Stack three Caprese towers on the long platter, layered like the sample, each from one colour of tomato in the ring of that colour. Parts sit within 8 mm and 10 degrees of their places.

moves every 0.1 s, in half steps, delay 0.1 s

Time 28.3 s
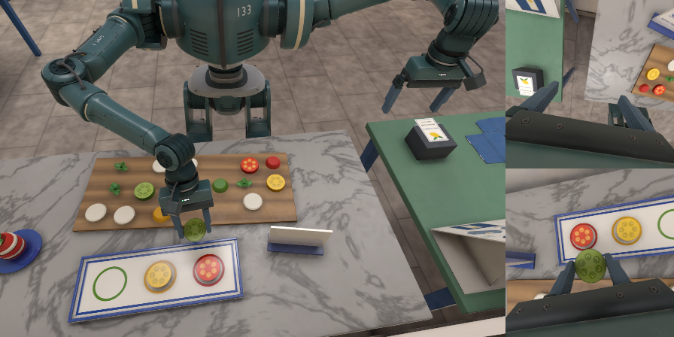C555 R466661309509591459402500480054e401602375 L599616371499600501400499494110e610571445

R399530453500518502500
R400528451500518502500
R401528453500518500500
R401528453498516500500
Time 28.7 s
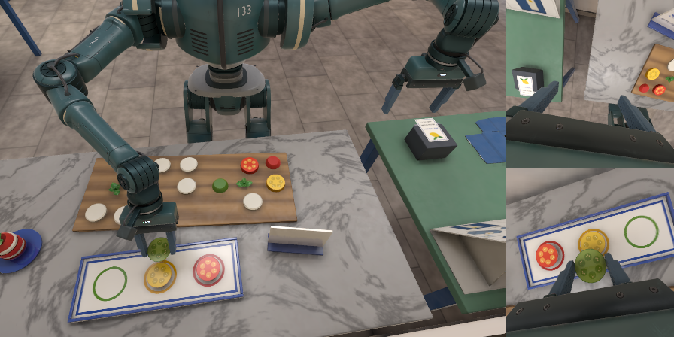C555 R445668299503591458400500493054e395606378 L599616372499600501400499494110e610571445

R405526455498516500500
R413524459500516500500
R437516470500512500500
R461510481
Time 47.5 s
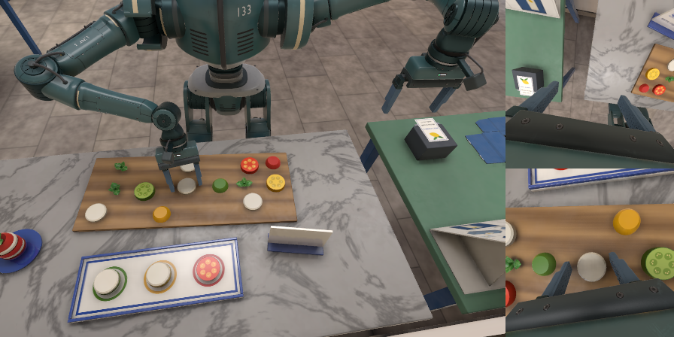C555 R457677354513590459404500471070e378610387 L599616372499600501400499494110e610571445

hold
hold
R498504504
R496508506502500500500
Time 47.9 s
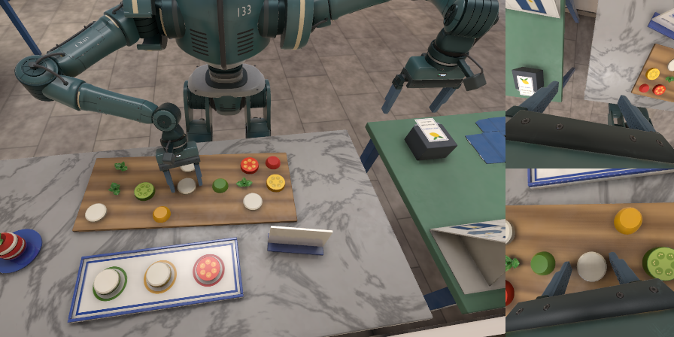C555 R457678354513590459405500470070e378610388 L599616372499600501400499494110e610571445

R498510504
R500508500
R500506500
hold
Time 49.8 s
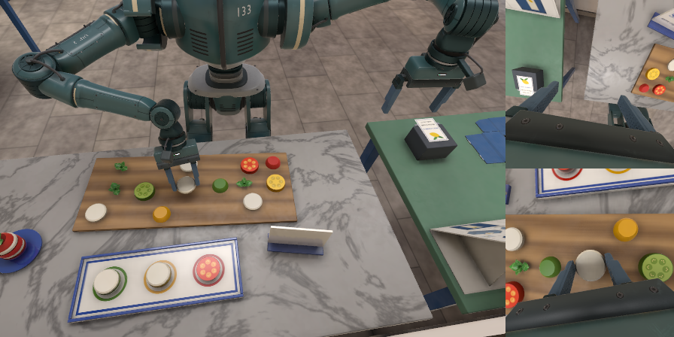C555 R459669347513591460405500470055e382606385 L599616372499600501400499494110e610571445

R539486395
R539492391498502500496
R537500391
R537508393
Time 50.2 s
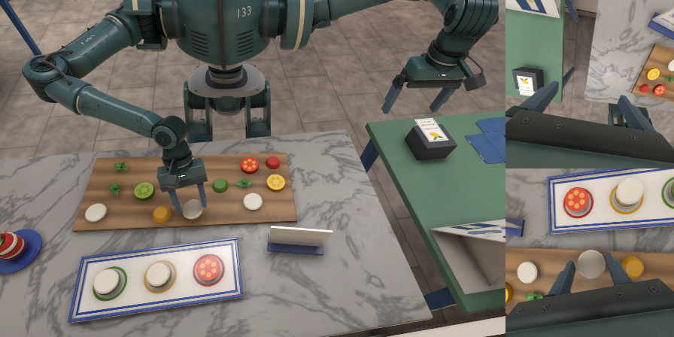C555 R467666325512591460404500471051e395605377 L600616372499600501400499494110e610572445

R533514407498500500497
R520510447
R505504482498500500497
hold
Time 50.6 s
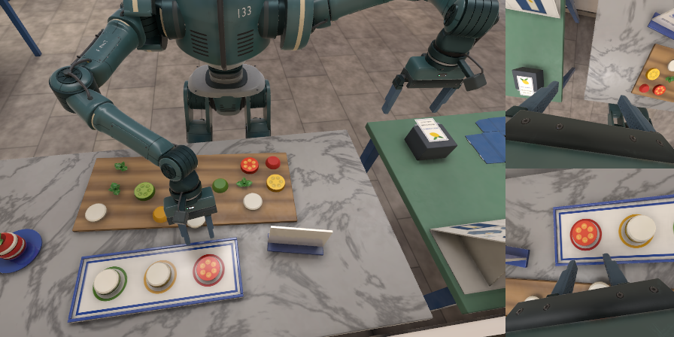C555 R473668310512591460404500471045e405607374 L600616371499600501400499494110e610572445

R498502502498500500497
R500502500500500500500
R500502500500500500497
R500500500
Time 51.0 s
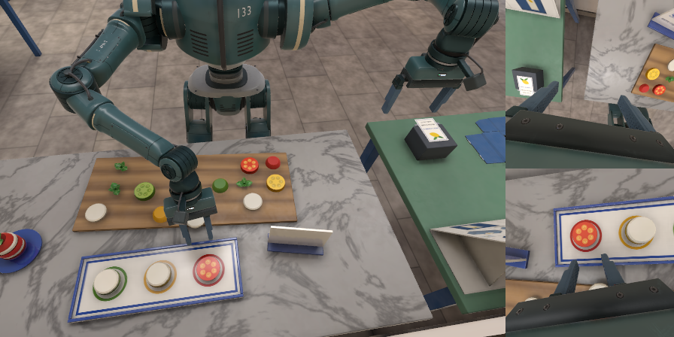C555 R473668310512591460404500471039e405607374 L599616371499600501400499494110e610572445

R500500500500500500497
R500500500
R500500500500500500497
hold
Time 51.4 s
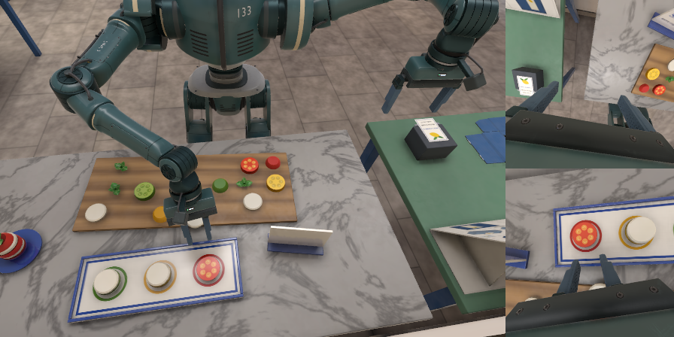C555 R473668310512591460404500471033e405607374 L599616372499600501400499494110e610572445

R500500500500500500497
R500500500500500500537
R498492506
R496482512
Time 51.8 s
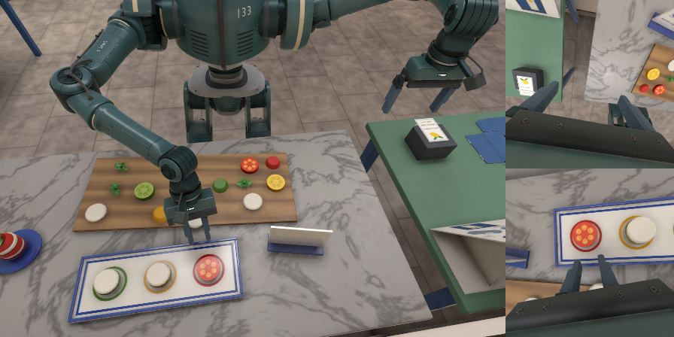C555 R473668310512591460404500471039e404607374 L599616372499600501400499494110e610572445

R491462526
R489440540
R486426550
R486424552
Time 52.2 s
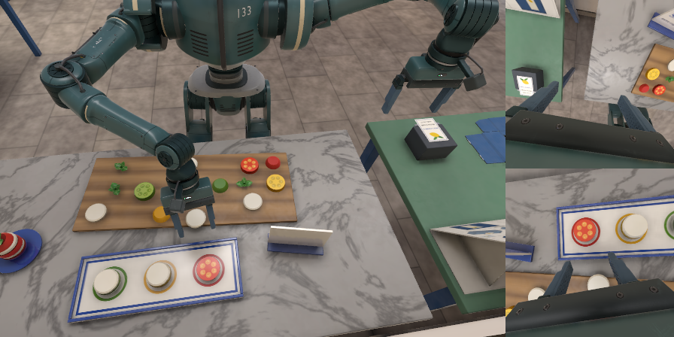C555 R471659316512590459404500471070e398601376 L599616371499600501400499494110e610572445

R487440542
R491460528502500500500
R496480514
hold
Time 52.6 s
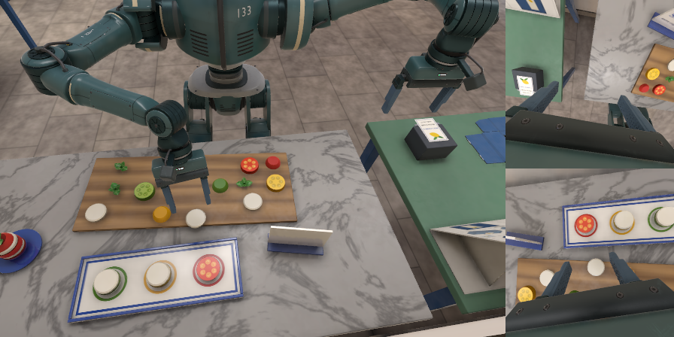C555 R468648324512591459404500471070e393597378 L599616372499600501400499494110e610572445

hold
hold
R500512502
R498528504
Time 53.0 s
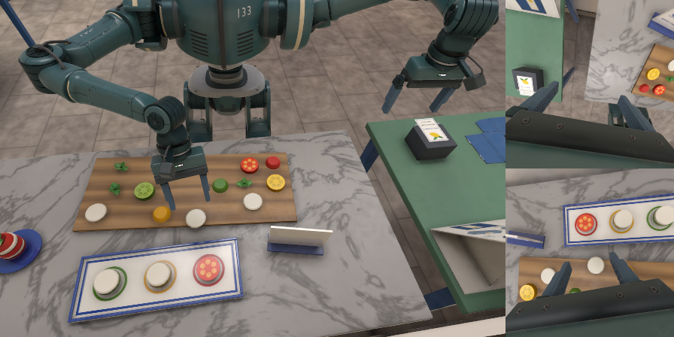C555 R468649325512591460404500470070e393597378 L599616372499600501400499494110e610572445

R496556508
R494576512
R494588514e496536502
R494584512e498534502
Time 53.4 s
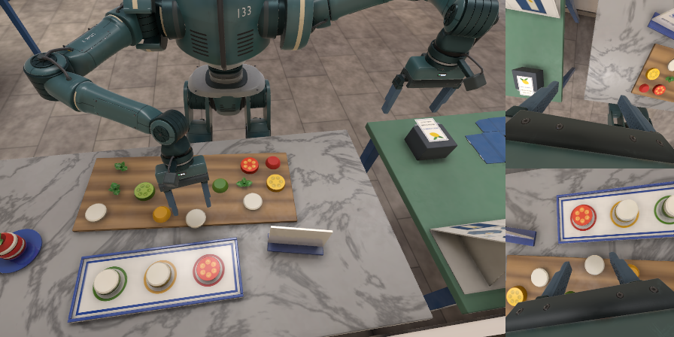C555 R467662327512591460404500471070e392603379 L599616371499600501400499494110e610571445

R496564510e498526502
R498542508
R500518504
hold
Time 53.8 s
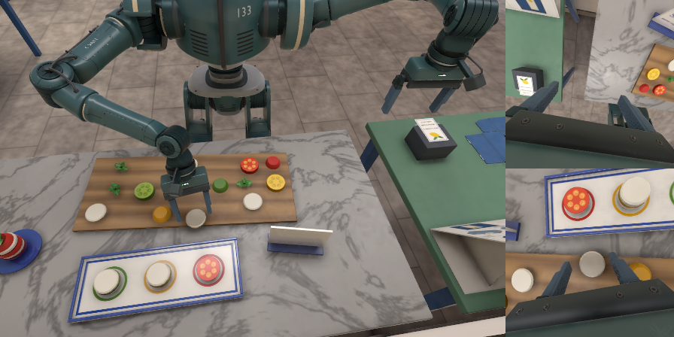C555 R467672328512591460404500470070e392607379 L599616372499600501400499494110e610571445

R500500500
hold
R500502500
R498512500
R498524500
R498528500
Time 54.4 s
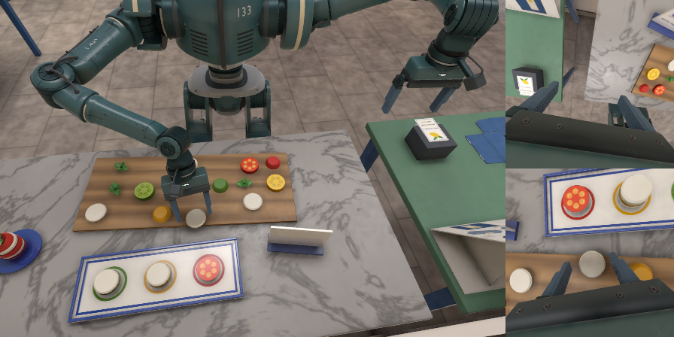C555 R466674328512591460404500470070e392609379 L599616372499600501400499494110e610571445

R500524500
hold
hold
R500500500
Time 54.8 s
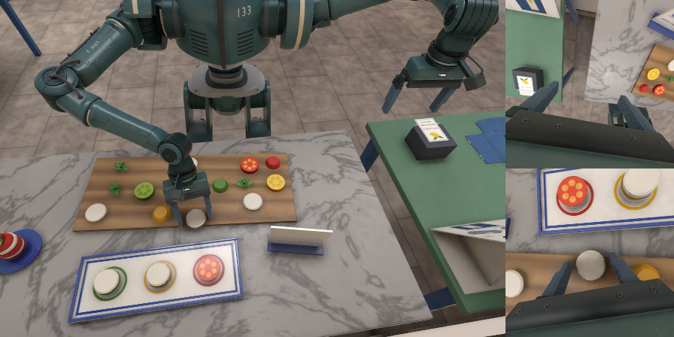C555 R466678328513591460404500471070e392610379 L599616372499600501400499494110e610571445

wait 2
R500504500
R500508500
R500510500
R500508500
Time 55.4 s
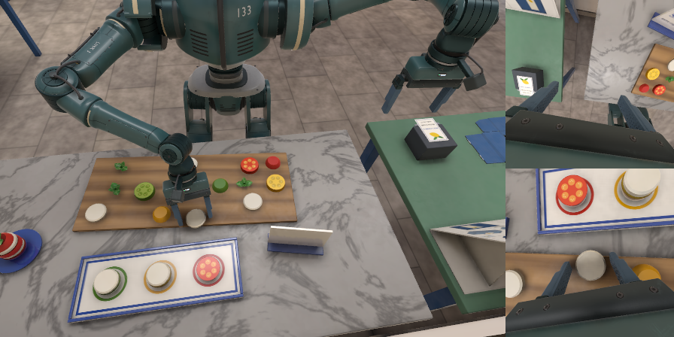C555 R466679328513591460404500471070e393611379 L599616372499600501400499494110e610571445

hold
hold
R500500500500500500483
hold
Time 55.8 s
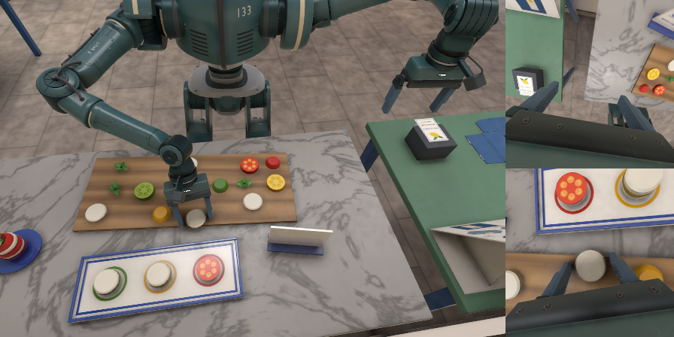C555 R466679328513591460404500471067e393611379 L599616372499600501400499494110e610571445

hold
hold
hold
hold
hold
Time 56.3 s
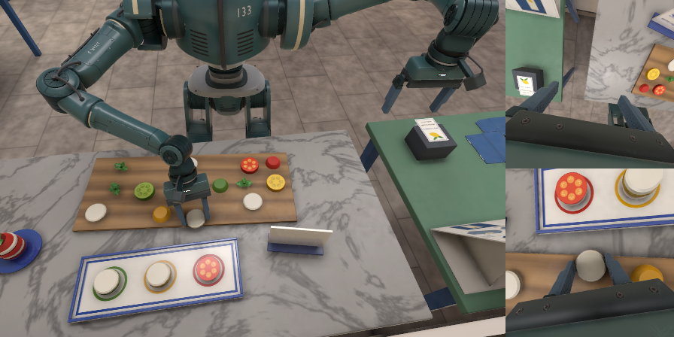C555 R467679328513591460404500471055e393611379 L599616372499600501400499494110e610571445

hold
R500488500
R500474496
R507458478
R515454456
R526464429
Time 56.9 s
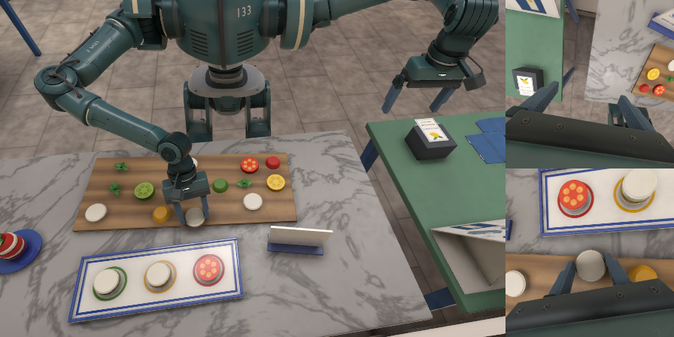C555 R467673325513591460404500471055e395608378 L599616372499600501400499494110e610571445

R531480413
R533492409498500500500
R529498419
R522500441
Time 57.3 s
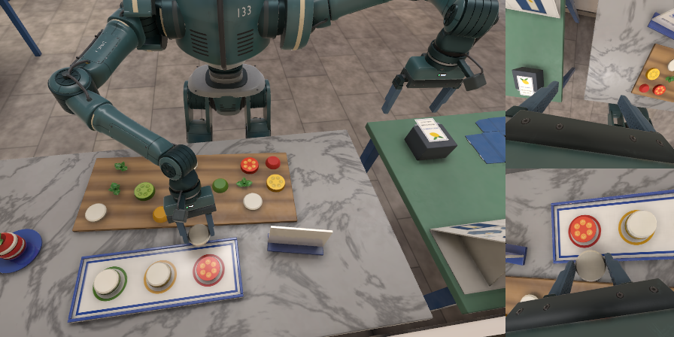C555 R473670308512591460404500470055e408609373 L599616371499600501400499494110e610571445

R513500462
R507502482
hold
hold
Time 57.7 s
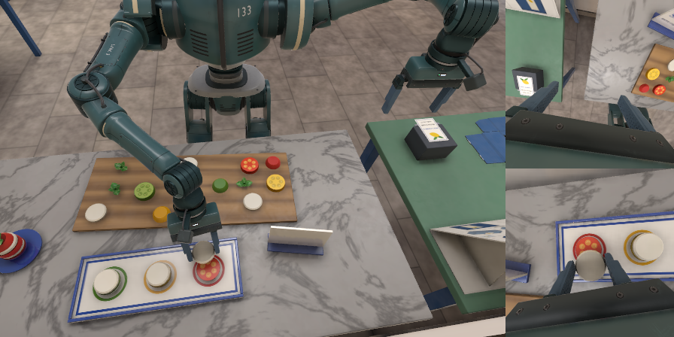C555 R476670301512591459404500470055e413610373 L599616372499600501400499494110e610571445

hold
R502502488
R507508476
R511516470
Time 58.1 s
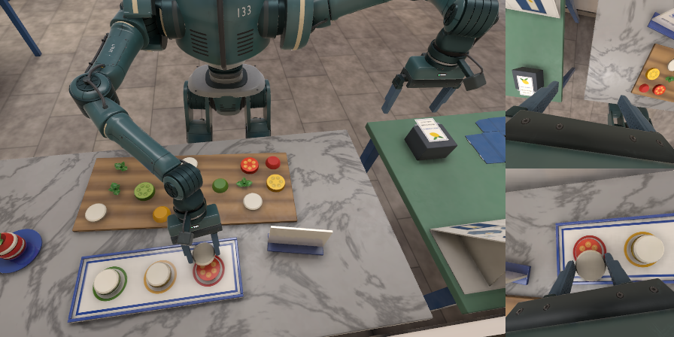C555 R476671299512591459404500471055e416610372 L599616372499600501400499494110e610571445

R511520470
R509524478
R504524488
R500518494
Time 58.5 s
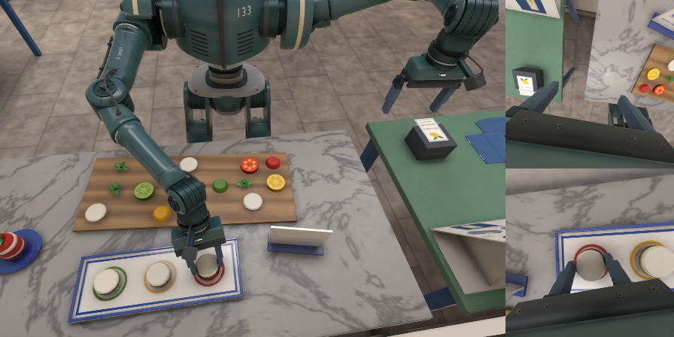C555 R478675294512591460404500470055e423614372 L600616371499600501400499494110e610571445

R500510498
R500506500
R500504500500500500515
hold
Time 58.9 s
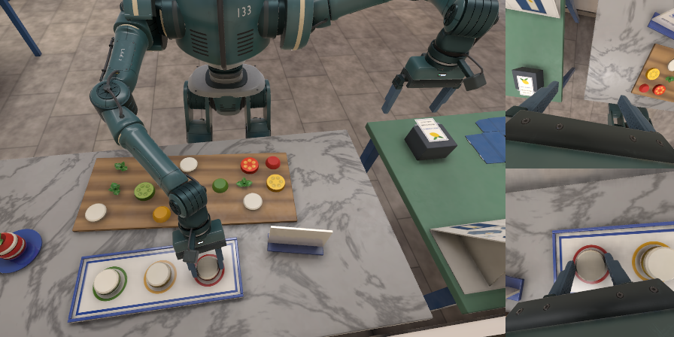C555 R478677294512591459404500470059e423614372 L599616372499600501400499494110e610571445

hold
hold
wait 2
R500484500
R502466504
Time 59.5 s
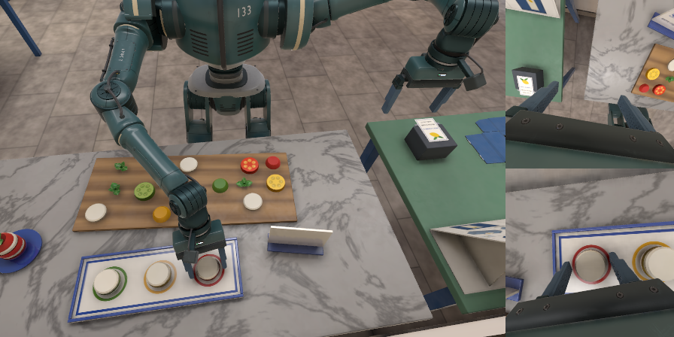C555 R478677294512591460404500470070e423614372 L599616372499600501400499494110e610571445

R507446524500506500500
R516436551500512500504
R525446579500520500500e470454497
R531466599502524500500
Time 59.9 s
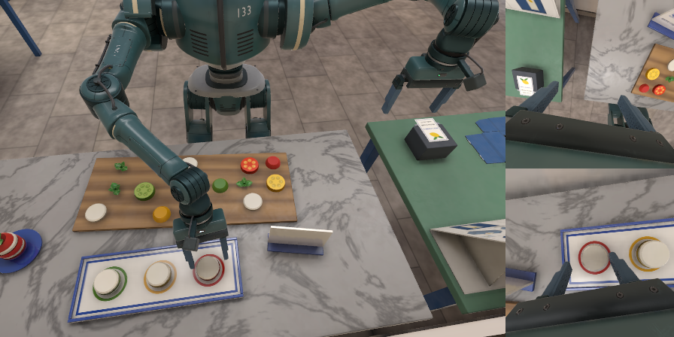C555 R481666301510590458403500476074e417606372 L599616371499600501400499494110e610572445

R535490609502526500500
R534500611502528500500
R534508611502528502500
R534512613502528502500
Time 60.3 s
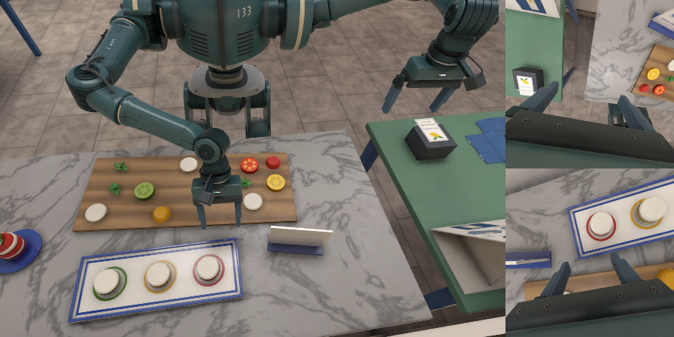C555 R487663323502590457400500495074e417603372 L599616372499600501400499494110e610572445

R536516613502528500500
R536518613502528500500
R534522611502528500500
R533524609500528502500
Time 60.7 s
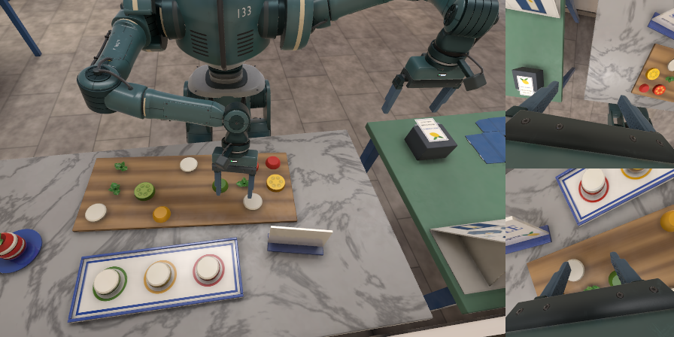C555 R494666346494591458401500515074e425605371 L599616372499600501400499494110e610572445

R533528607500526502500e562518504
R531530601502524500500
R525532583502520500500
R520530563500516500500
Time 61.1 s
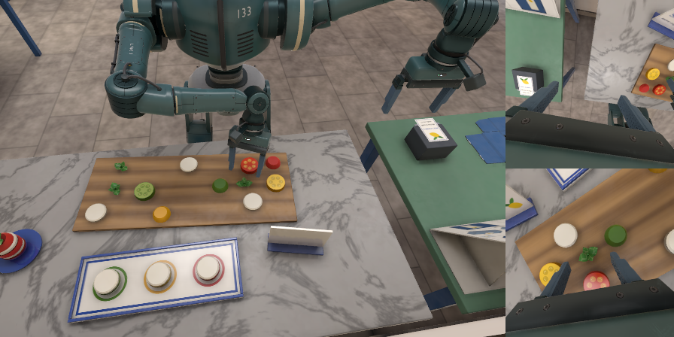C555 R501672368486591460405500532074e438610373 L600616372499600501400499494110e610572445

R513526538500510500500
R505520518
R500512506
hold
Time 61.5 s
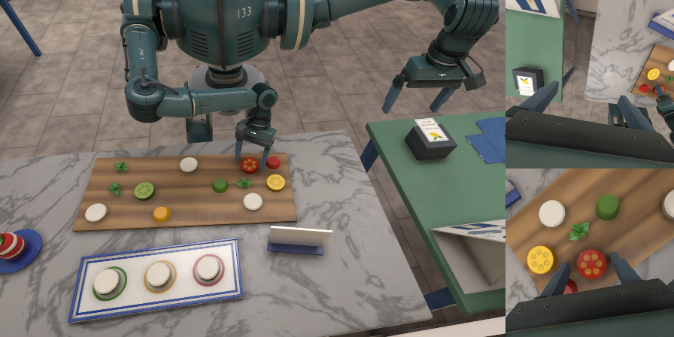C555 R503677374484590461408500538074e442614374 L599616372499600501400499494110e610572445

hold
hold
R500504496
R500510496
R498512496
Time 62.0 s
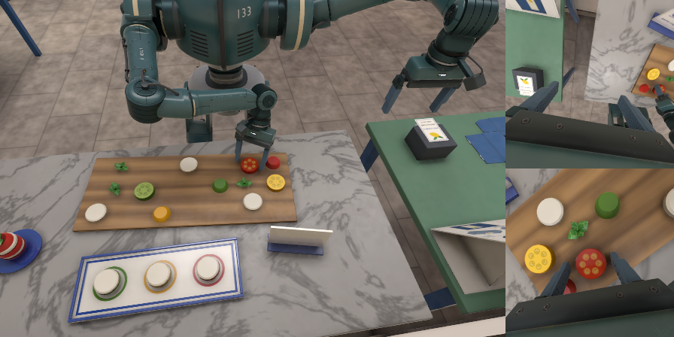C555 R503678374484591461408500538074e441614374 L599616372499600501400499494110e610572445

R500508498
R500504498
hold
hold
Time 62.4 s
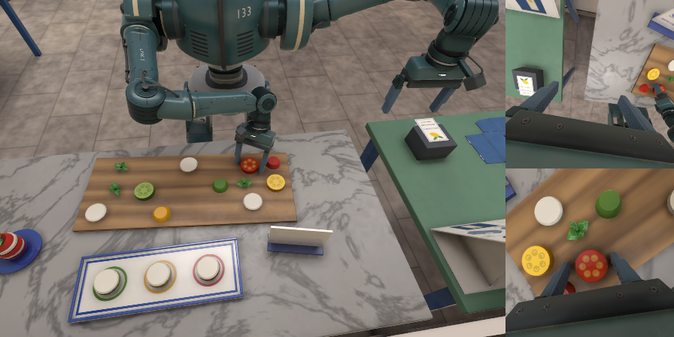C555 R503679374484591461407500538074e441615374 L599616372499600501400499494110e610572445

R500500500500500500481
hold
hold
hold
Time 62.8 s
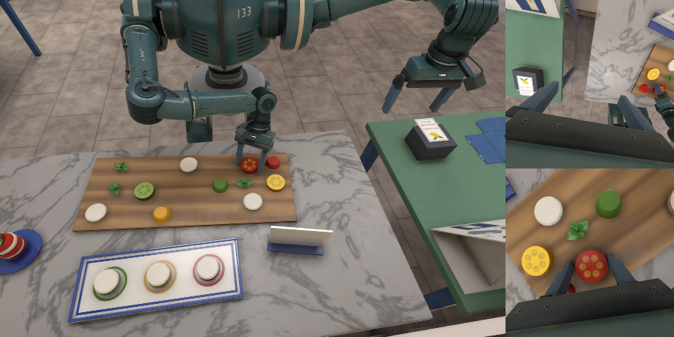C555 R503679374484591461408500538058e441615374 L599616372499600501400499494110e610572445

hold
hold
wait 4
R500486500
R500470496
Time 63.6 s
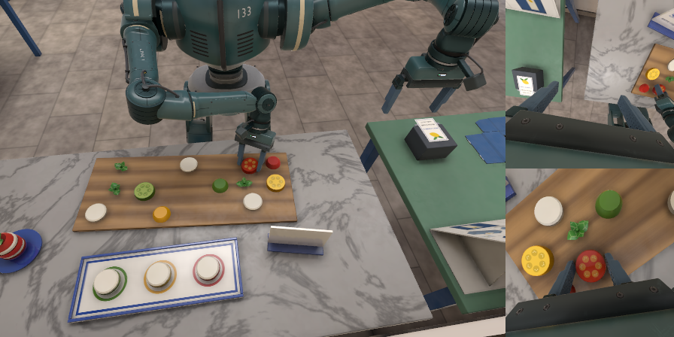C555 R503679374484591461408500538055e441614374 L599616372499600501400499494110e610572445

R493450478500494500500
R485440454502488500500
R476446425500480500500
R471460405500476500500
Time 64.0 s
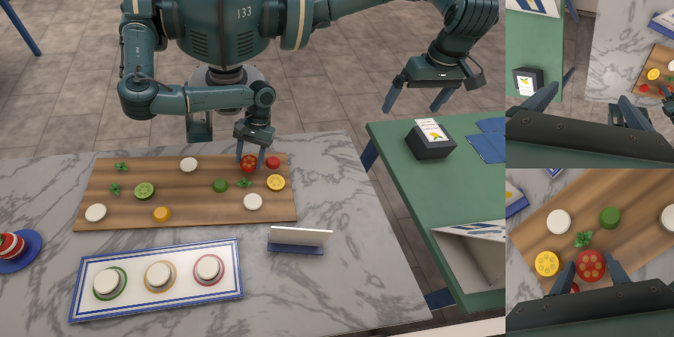C555 R500668365487591460405500530055e435607372 L599616372499600501400499494110e610572445

R469472395500472500500
R467480393500472500500
R467486395498470500500
R467490393498470500500
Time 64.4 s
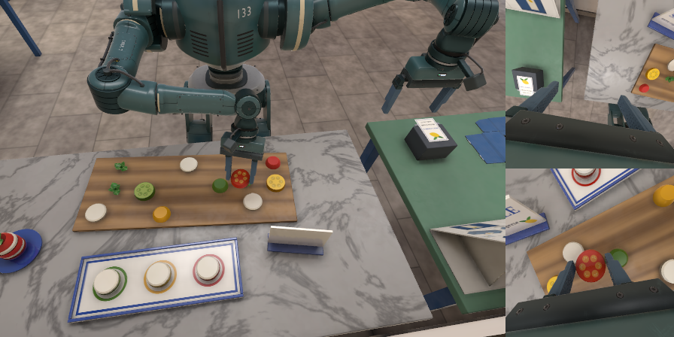C555 R494663343495591458401500511055e422603371 L599616372499600501400499494110e610572445

R467494393500470500500
R467498393500472500500
R467500395498472498500
R467504397498472498500e486506502
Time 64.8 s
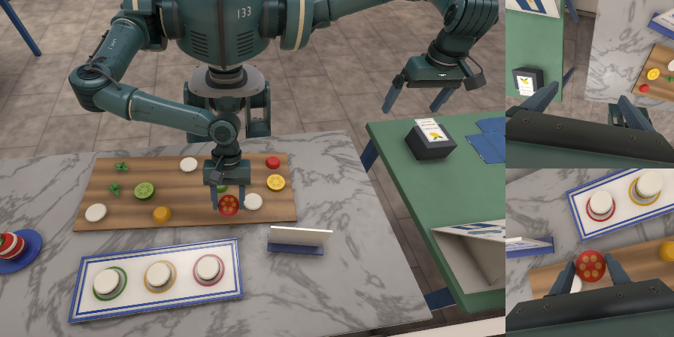C555 R488662324502591458400499492055e416604372 L599616372499600501400499494110e610572445

R469510401500472500500e502508500
R473516411500474500500
R482520435498482500500
R489520462498490500500
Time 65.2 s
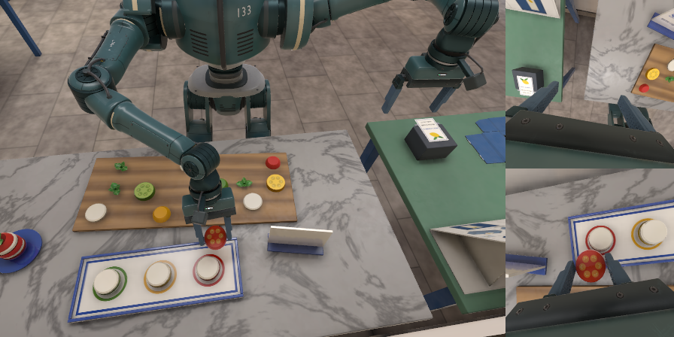C555 R481664304511591460403500474055e417606372 L600616371499600501400499494110e610571445

R498512486
R500504498500498500500
hold
R500500500
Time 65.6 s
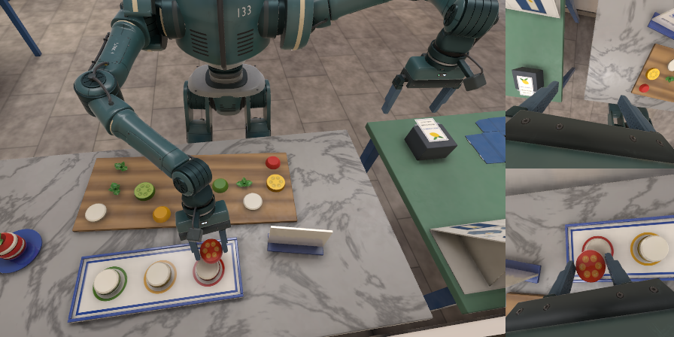C555 R481666301512591460404499471055e418608372 L599616372499600501400499494110e610571445

hold
R500502498
R496504490
R493508478
R491516470
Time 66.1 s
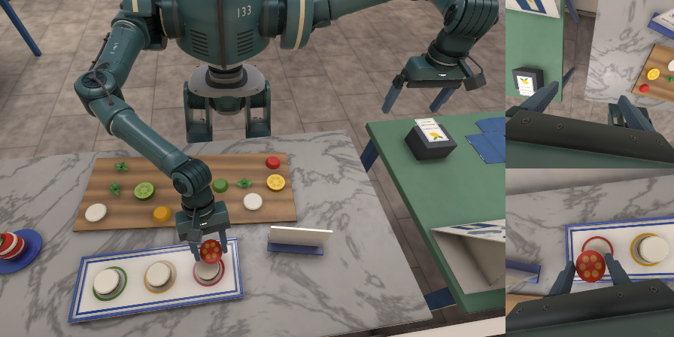C555 R480667299512591460404500471055e419608372 L599616372499600501400499494110e610571445

R491522468498500498500
R495526478
R494524488
R498518496
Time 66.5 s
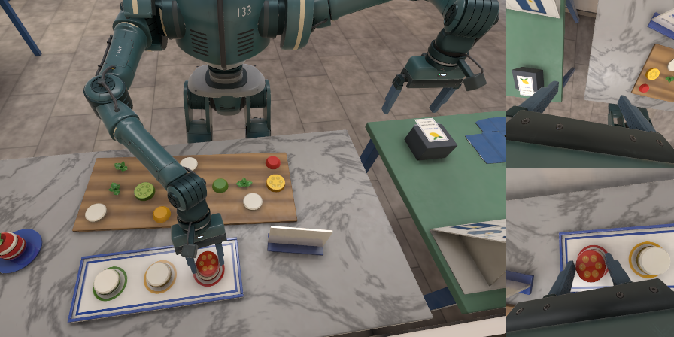C555 R479672294513591459404500471055e422612372 L599616371499600501400499494110e610571445

R500512498
hold
R500502500500498500519
hold
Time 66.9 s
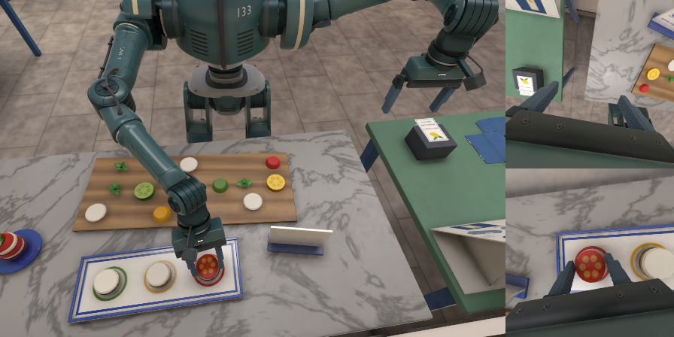C555 R479674294513590459404500471055e423612372 L599616372499600501400499494110e610571445

hold
hold
R500500500
hold
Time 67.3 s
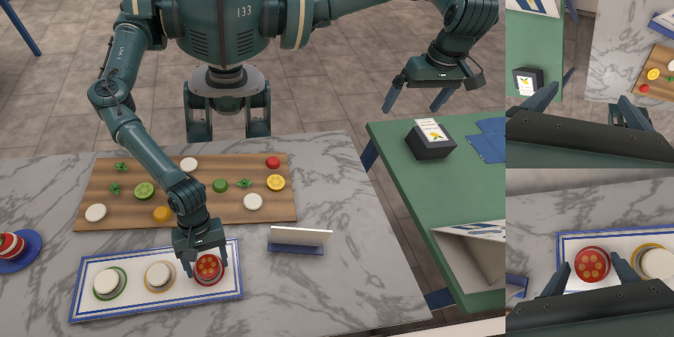C555 R479674294513590459405500470074e423613372 L599616372499600501400499494110e610571445

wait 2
R500484500
R504466504
R517444523
R535434545502496500500
R548434568502494500500
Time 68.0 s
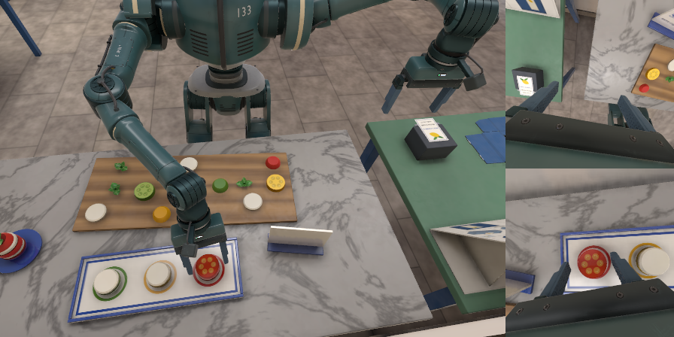C555 R482664298514590460405500469074e420607372 L599616371499600501400499494110e610571445

R557442580500494500500
R563450588500494502500
R563456588502494502500
R567474592502492500500
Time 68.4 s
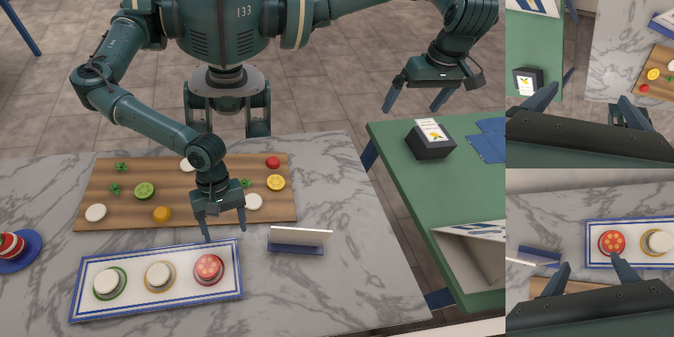C555 R493654313514590460406500466074e419600372 L599616372499600501400499494110e610571445

R569494594502492500500
R567518594502492500500
R565536590500494500500
R561554586500494500500
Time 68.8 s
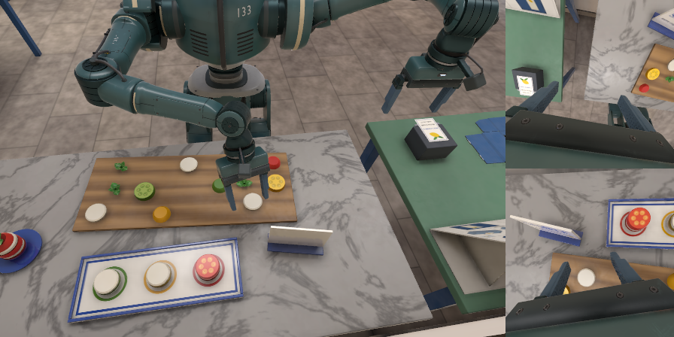C555 R506654333517591461408500461074e426600371 L599616372499600501400499494110e610571445

R559564582502494500500e550522502
R556566578502494500500e552524504
R552564572500494500500e550532508 Le500500500
R542558559500494500500
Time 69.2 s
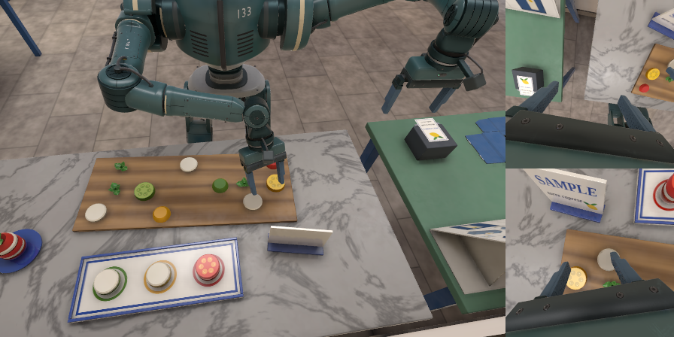C555 R518667349518591462410500457074e436606372 L599617372499600501400499494110e609572445

R531548545
R517540529
R510526512500498500500
hold
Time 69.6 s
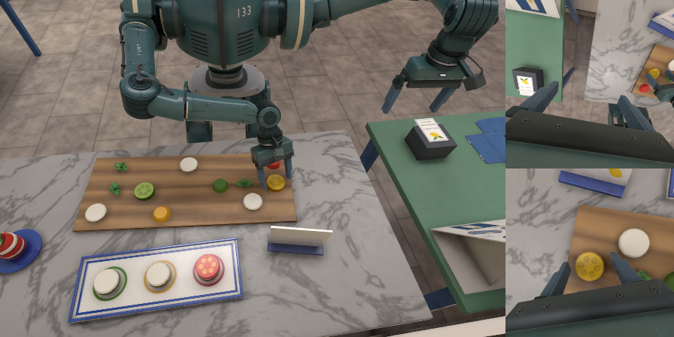C555 R524676357519591462411500455074e441611373 L600616371499600501400499494110e610572445

R500504500
hold
hold
R500506502
R498510502
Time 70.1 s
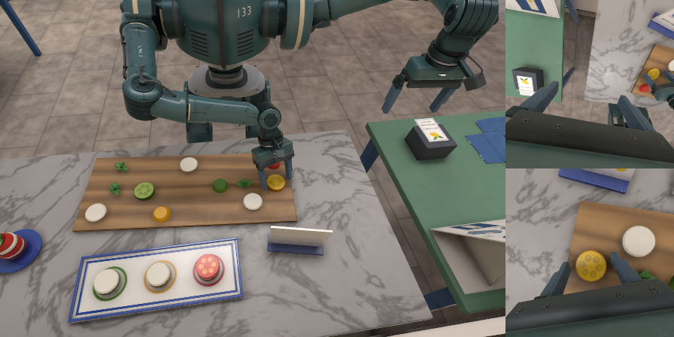C555 R524678358519591463411500455074e441611374 L599616372499600501400499494110e610572445

R498510502
R500508500
hold
R500502500
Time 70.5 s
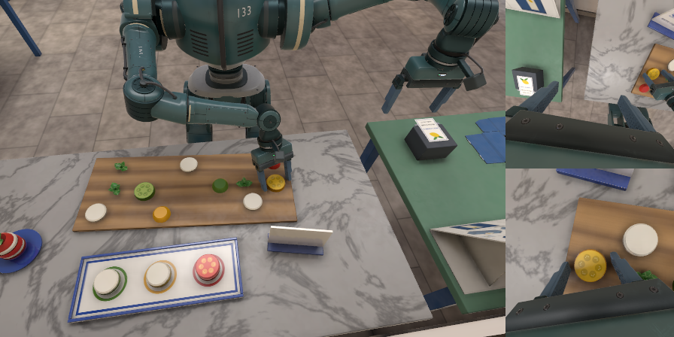C555 R524680358519591463411500455074e441612374 L599616372499600501400499494110e610572445

hold
R500500500500500498480
hold
R500500500500500500500
hold
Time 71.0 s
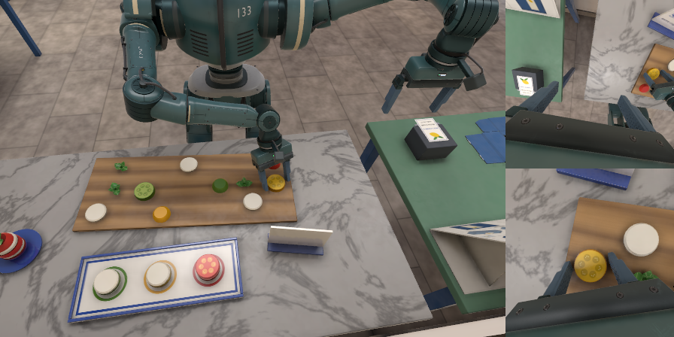C555 R524680358520591463411500454059e441612374 L599616372499600501400499494110e610572445

hold
hold
hold
hold
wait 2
